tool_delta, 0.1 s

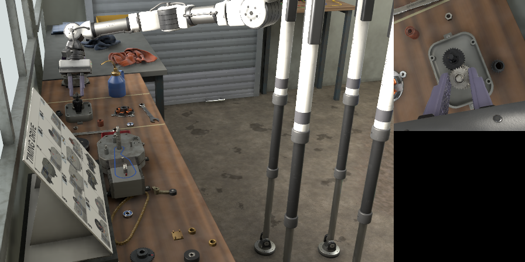R -440 608 1580, 5 88 -47, -99 -1 -12, 27. Base. Camera 690, 0 43 90, 100 0 0

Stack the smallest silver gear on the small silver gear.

R496500508500500500474
